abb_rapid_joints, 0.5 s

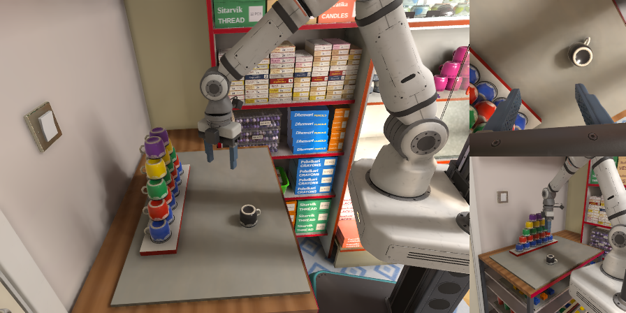R joints -8 24 107 0 48 117, 555 72 1019, 0 0 -100, -95 32 0, 68. Torso joints 539. Base. Camera 366 706 1441, 20 -83 -53, -98 -21 -4
MoveAbsJ [-8.2,24.1,107.3,0.0,48.5,116.6], vmax, fine, tool0;
g_MoveTo 67.9;
Set_torso [538.8];
Set_base [0.0,0.0,0.0];

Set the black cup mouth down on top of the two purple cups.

MoveAbsJ [-11.1,27.8,121.0,0.1,31.5,120.5], vmax, fine, tool0;
Set_base [0.1,0.0,0.0];
